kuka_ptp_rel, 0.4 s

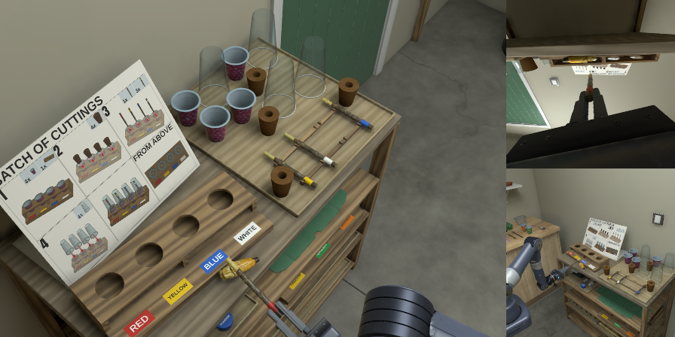R joints -29 76 99 28 -97 164, 582 169 47, 98 1 19, 4 97 -24, 12. Torso joints 492. Base. Camera 273 550 1139, 43 -43 -79, -70 -71 1

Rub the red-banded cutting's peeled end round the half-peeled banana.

PTP_REL {A1 6.17, A2 -6.00, A3 3.72, A4 -4.83, A5 3.55, A6 -41.51}
GRIP(0.0)
